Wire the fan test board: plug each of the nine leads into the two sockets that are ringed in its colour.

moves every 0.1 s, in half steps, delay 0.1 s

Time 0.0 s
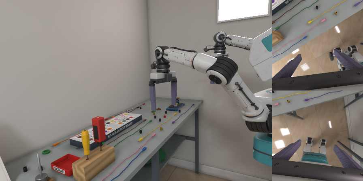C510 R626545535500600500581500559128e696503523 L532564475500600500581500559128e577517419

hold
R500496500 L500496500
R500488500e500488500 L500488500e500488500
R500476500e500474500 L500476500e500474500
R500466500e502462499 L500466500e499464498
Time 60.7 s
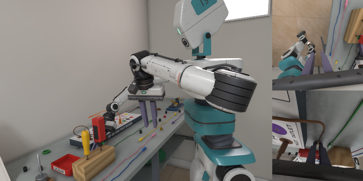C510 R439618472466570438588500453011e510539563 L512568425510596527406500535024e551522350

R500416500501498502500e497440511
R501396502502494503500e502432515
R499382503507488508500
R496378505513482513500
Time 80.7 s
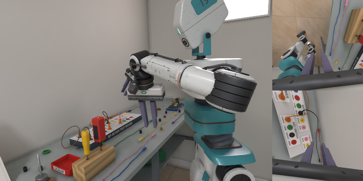C510 R473564599452582531446445564029e569525616 L512568425510596527406500535024e551522350

R507510633546488449500
R505536625541490443500
R503558615535490442500
R501580595527490440500e426494470
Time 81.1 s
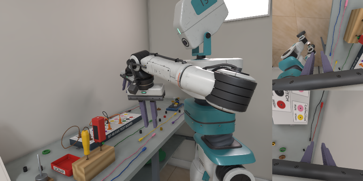C510 R474568631484580557418457537029e556522612 L512568425510596527406500535024e551522350

R502594578519494442500e416502462
R501600567513496448500
R502604562508496455500
R505594551504496472500
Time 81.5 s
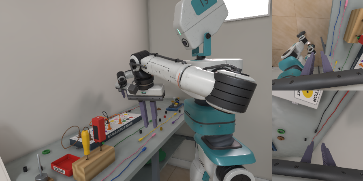C510 R475589648514573566405491530029e537526602 L512568425510596527406500534024e551522350

R506580541502498487500
R504560530
R502542520
R501522509
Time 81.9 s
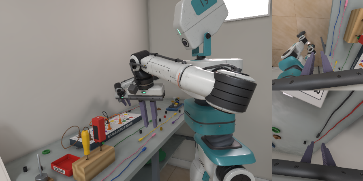C510 R476604655521571567404500529029e533532599 L512568425510596527406500535024e551522350

R499506503
hold
hold
hold
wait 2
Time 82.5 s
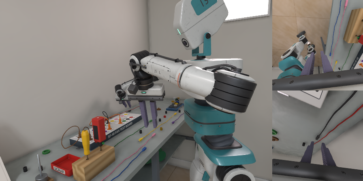C510 R476606657520571568404500529029e533534598 L512568425510596527406500535024e551522350

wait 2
R504512519
R509526534
R509540530
R505544516
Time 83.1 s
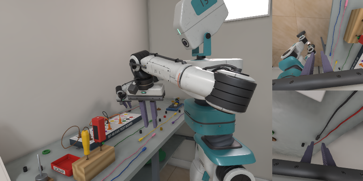C510 R478610661520571567404500529029e532536598 L512568425510596527406500535024e551522350

R501538506
R500528500
R500516500
hold
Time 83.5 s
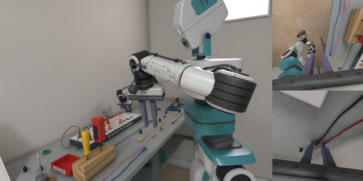C510 R478618662520571568404500529029e531541596 L512568425510596527406500535024e551522350

hold
R500502500500500500471
hold
hold
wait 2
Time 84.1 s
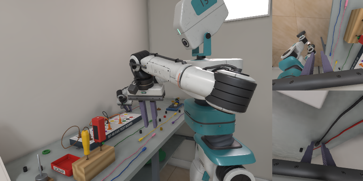C510 R478618662521571568404500529017e530541595 L512568425510596528406500535024e551522350

R498502501500498500500
hold
hold
R497482490
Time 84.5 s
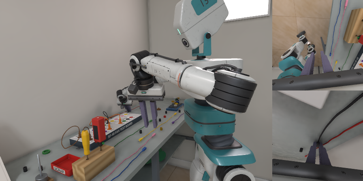C510 R478618662520571568404500528011e530541595 L512568425510596528406500535024e551522350

R490460476
R487434459500504504500e508454514
R483418440503510512500e511444514
R480414428505518527500
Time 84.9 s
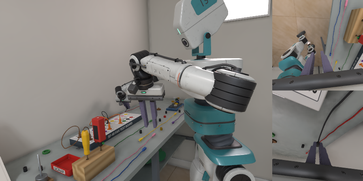C510 R475605653518571568405495531011e533532599 L512568425510596527406500535024e551521350

R477418423504528542500
R478424417503534552500
R478430413502534557500
R479438410498534559500
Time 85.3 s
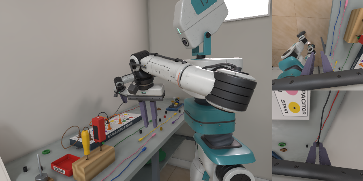C510 R470588635505574567423460550011e539524604 L512568425510596527406500535024e551521350

R482448408494536560500
R485458409489534560500
R488466409487534559500e517490509
R493472411482534560500
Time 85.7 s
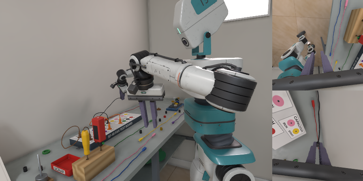C510 R467578617489577563457439567011e543523605 L512568425510596527406500535024e551521350

R496478412479532559500
R502482415476530557500
R510484419472530554500
R521488422467530555500
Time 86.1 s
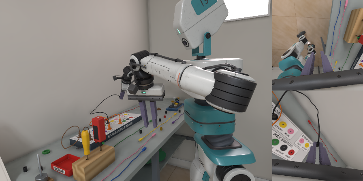C510 R467573598469577556503442581011e546523608 L512568425510596527406500535024e551522350

R530494426465530554500
R537510433463528550500
R540530441461526547500
R532566460464522540500
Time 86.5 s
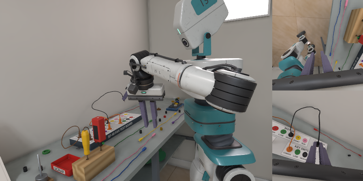C510 R476575581447573543542479588011e557527612 L512568425510596528406500535024e551522350

R522594478469518530500
R512598488480510517500e521516508
R506584494
R501560497498500501500
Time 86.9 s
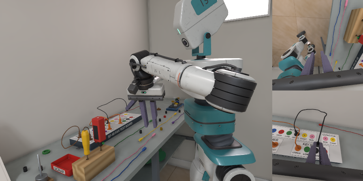C510 R479594578439571537551500586011e561532614 L512568425510596527406500535024e551522350

R502544499
R501522502
hold
hold
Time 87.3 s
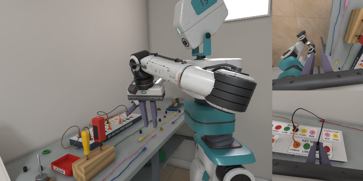C510 R479600578439571536551500586011e560533614 L512568425510596527406500535024e551522350

hold
hold
hold
hold
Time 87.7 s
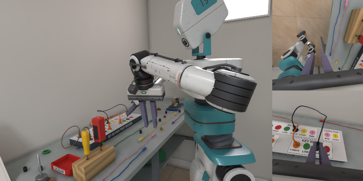C510 R479600578439571536551500586011e560533614 L512568425510596527406500535024e551522350

hold
R499506498
R500512496
R501514497
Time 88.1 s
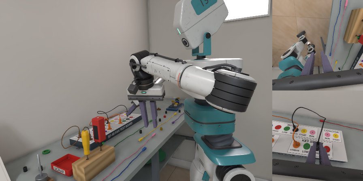C510 R479601577439571536551500586011e560534613 L512568425510596527406500535024e551522350

R500512500
R500512500
R500514500
R500512500
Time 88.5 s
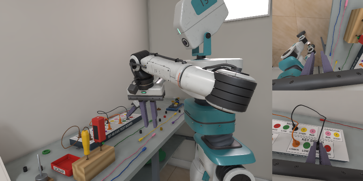C510 R479603577439570537551500586011e559534613 L512568425510596527406500535024e551522350

hold
hold
hold
hold
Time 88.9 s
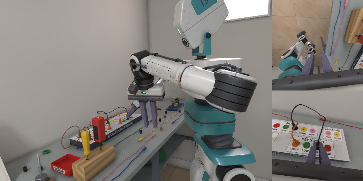C510 R479604577439570537551500586011e559534613 L512568425510596527406500535024e551522350

R502516499498500497500
R502528499497500495500
R502534499
R502536499496500493500
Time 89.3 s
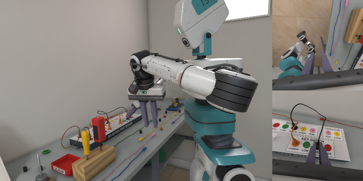C510 R479606577439570537552500586011e558535613 L512568425510596528406500535024e551522350

R503530498
R503528498
R502514499497498495500
R501500497499498498500
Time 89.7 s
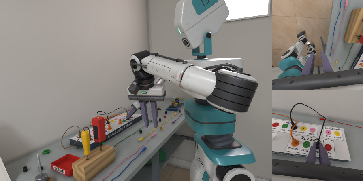C510 R479606577439570537552500585011e558535613 L512568425510596528406500535024e551522350

R501496497
hold
hold
hold
R501496497500500500513
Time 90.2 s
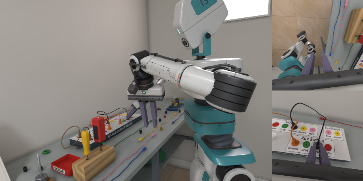C510 R479606577439571537552500586011e558535613 L511568425510596527406500534024e551522350

hold
hold
hold
hold
hold
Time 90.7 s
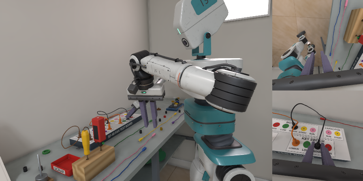C510 R479605577439571537552500586024e558535613 L512568425510596527406500535024e551522350

hold
hold
R512484493
R527464484
R543440474496502498500
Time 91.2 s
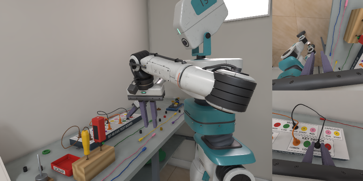C510 R482601575439571537552500586024e559534613 L512568425510596527406500535024e551522350

R550424475494508494500
R539418484487520487500e487470498
R520422498478534478505
R489440516472540477500
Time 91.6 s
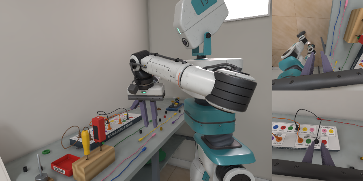C510 R490584572452580537564503577024e559528613 L512568425510596527406500535024e551521350

R465460530469542479500
R454472539466544483500
R450478544464546487500
R446484546462548490500
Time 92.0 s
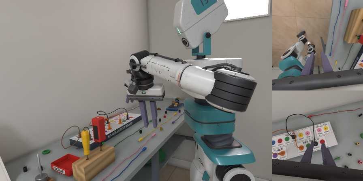C510 R482578579473592529584508554029e555526612 L512568425510596527406500535024e551521350

R443488548462550495500
R442492551461550498500
R440496552461552500500
R441502554460554503500e483498491
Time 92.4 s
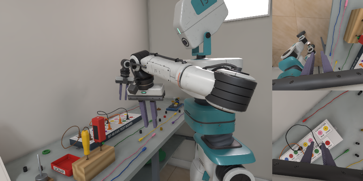C510 R470575589485599506598514515029e550525609 L512568425510596527406500534024e551521350

R443506553460554508500e487502494
R446514553460554510500e491508496
R446520551461556512500
R450528549463556515500
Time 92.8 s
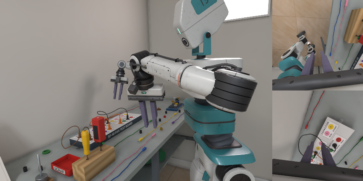C510 R457577600478596482594515469029e546526607 L512568425510596527406500534024e551521350

R458536546464554517500
R462542541464554517500
R463550536465554519500
R463558532466554521500
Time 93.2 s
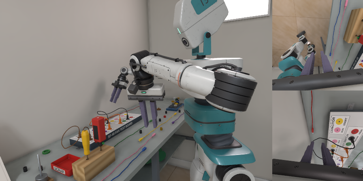C510 R447587610454583468567509426029e549533609 L512568425510596528406500534024e551521350

R463564524468550521500
R465568516479536515500
R469568507489520509500
R475558497
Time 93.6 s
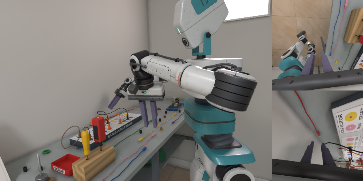C510 R440599614437572469544500410029e552539610 L512568425510596528406500534024e551521350

R484540496
R493518497500500500500e490502495
R499506498
hold
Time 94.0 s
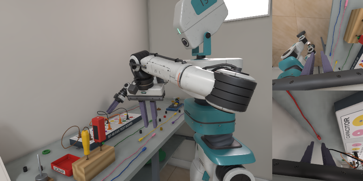C510 R437606613436571470543500410029e548543607 L512568425510596527406500535024e551522350

hold
R481508488
R466520478
R472538480
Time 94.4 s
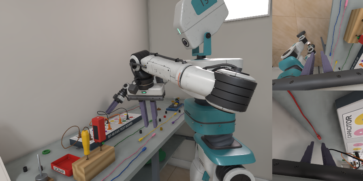C510 R433608611436571469543500410029e544544605 L512568425510596527406500534024e551522350

R486550492
R496544498
R500530500
R501516502
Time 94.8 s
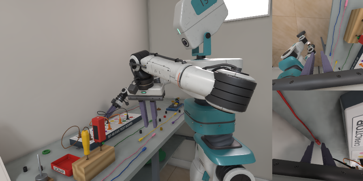C510 R431617610436571470543500410029e540549601 L512568425510596527406500535024e551522350

hold
hold
R500502500500500500471
hold
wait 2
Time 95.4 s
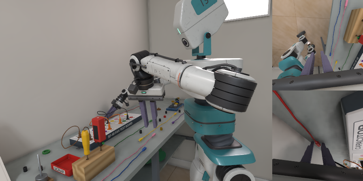C510 R431618610436570470543500410029e540549601 L512568425510596527406500535024e551522350

hold
hold
hold
hold
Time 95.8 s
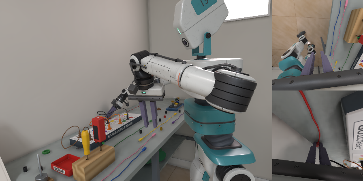C510 R431618610436570470543500410011e540549601 L512568425510596527406500535024e551522350

R503478498
R506450494
R510416489504496502500
R513396483509488504500
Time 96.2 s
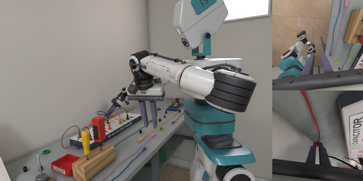C510 R432613609436571470543500410011e543546604 L511568425510596527406500535024e551522350

R512388481523474507500e529446525
R506388478535460512500
R502396476543454517500
R498406473545452517500
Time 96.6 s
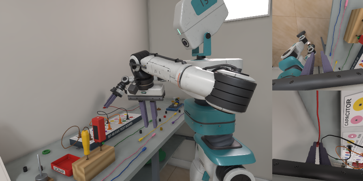C510 R434589605437572470558518421011e550536609 L512568425510596527406500535024e551522350

R497414467548452518500
R494418459548450518500
R494424450550452517500
R493436441549454515500
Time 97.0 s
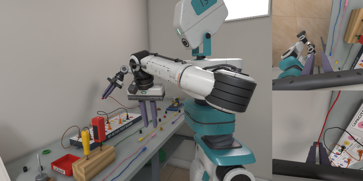C510 R434569598437574474576550459011e550530610 L512568425510596527406500535024e551522350

R493452430549452515500
R494468420549452515500e483484491
R496484416549452512500e485484490
R500496414548452511500e478490487
